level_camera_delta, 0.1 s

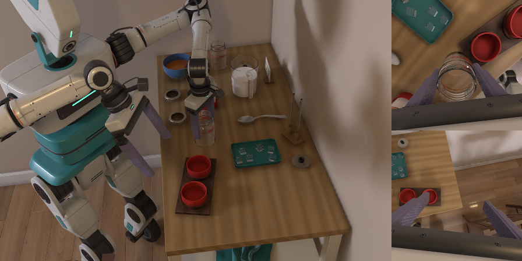R -162 791 788, 41 91 -11, -26 0 -97, 128. L -50 1031 1138, 1 100 1, -56 1 -83, 78. Base. Camera 1163, -5 67 74, 100 8 0

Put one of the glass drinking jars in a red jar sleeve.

R500500500500500500500 L486493448499500500490 B500500500
